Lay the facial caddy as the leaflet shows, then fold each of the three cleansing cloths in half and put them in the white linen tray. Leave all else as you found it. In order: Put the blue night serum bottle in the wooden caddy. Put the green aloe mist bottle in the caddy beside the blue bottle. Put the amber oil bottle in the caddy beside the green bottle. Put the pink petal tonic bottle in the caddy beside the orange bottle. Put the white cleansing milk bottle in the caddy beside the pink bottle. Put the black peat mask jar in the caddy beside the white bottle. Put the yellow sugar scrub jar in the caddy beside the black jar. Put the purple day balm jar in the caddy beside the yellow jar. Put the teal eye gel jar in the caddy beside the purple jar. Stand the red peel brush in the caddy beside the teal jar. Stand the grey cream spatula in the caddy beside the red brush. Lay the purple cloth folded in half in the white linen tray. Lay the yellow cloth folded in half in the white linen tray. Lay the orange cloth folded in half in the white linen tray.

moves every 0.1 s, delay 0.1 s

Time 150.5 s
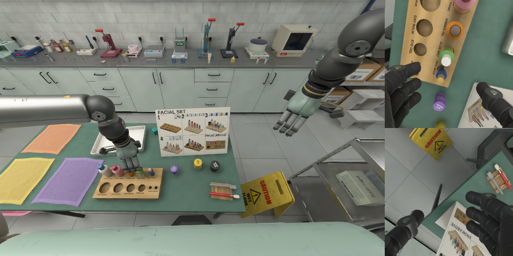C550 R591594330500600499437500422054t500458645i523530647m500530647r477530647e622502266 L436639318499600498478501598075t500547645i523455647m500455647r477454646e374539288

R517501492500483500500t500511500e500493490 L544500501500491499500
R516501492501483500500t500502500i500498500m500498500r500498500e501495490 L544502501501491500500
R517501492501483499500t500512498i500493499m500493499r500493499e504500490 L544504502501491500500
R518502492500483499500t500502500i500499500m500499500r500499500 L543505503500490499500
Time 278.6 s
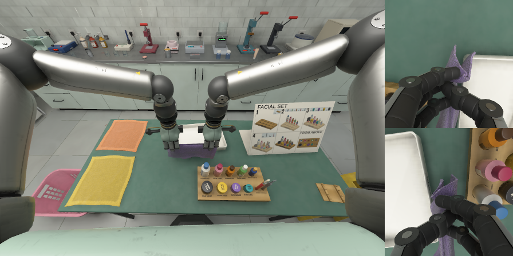C550 R523630332500600498507498400000t500501641i523492641m500511649r477498643e584519311 L481630331500600498494502600000t500499641i523505641m500488648r477500643e417528314

R522500503501498499500 L522500498500498499500
R520499502501498499500 L519500498500498499500
R517500501 L516500498
R514499501500499500500e512507497 L514500498500499500500
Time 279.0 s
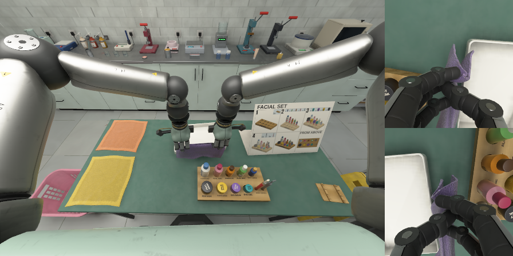C550 R532631333500600498509498400000t500501641i523492641m500511649r477498643e589518309 L489630330501600498491502600000t500499641i523505641m500488648r477500643e422529315

R509499500 L508500499
hold
L499499498
hold
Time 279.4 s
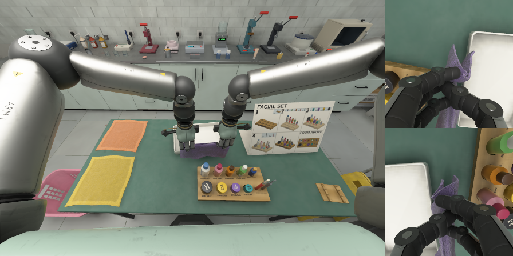C550 R536631334500600498510498401000t500501641i523492641m500511649r477498643e593520307 L493630330501600498490502599000t500499641i523505641m500488648r477500643e426529316

Li500501500
hold
hold
Lr500507497
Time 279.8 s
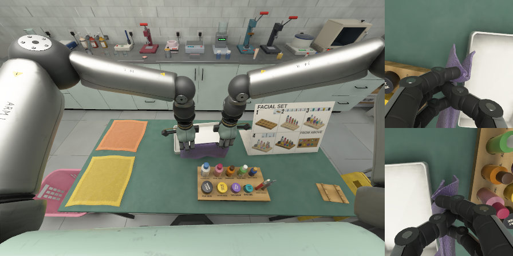C550 R536631334500600498510498401000t500501641i523492641m500511649r477498643e593520307 L493630330501600498490502599000t500499641i523505641m500488648r477500643e426529316

Lm500520492
hold
Li500501499
Lt500484490
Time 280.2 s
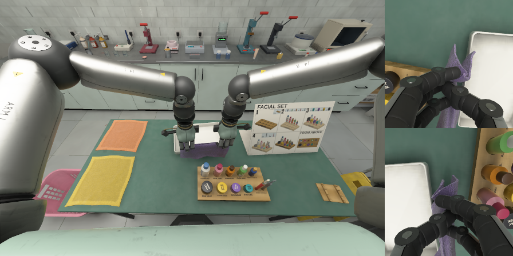C550 R536631334500600498510498401000t500501641i523492641m500511649r477498643e593520307 L493630330501600498490502599000t500499641i523505641m500489648r477501644e426529316

hold
Li500501500
R500500501 L499500501m500520491
R499503504 L498503504
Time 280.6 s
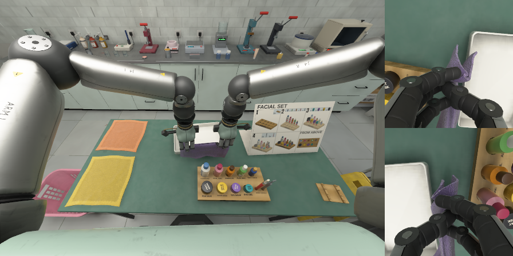C550 R536631334500600498510498401000t500501641i523492641m500511649r477498643e593520307 L493630330501600498490502599000t500499641i523506641m500489648r477501644e426529316

R499505508 L498505508
R499507511 L498507511
R498508513 L497508513
R498508514 L497509513
